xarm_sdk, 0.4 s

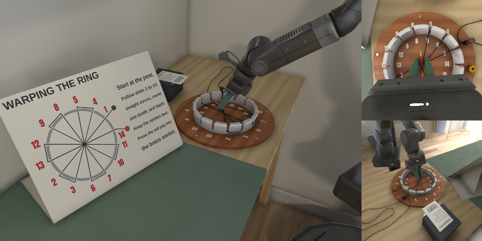R 535 291 59, 37 22 -90, 52 -85 0, 15. Camera -130 921 598, 68 -47 -56, -56 -83 1
arm.set_servo_cartesian([535.0, 290.7, 59.4, 180.0, -25.3, 31.5])
arm.set_gripper_position(113)

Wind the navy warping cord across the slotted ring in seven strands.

arm.set_servo_cartesian([562.2, 313.9, 65.5, 180.1, -26.0, 31.9])
arm.set_gripper_position(0)
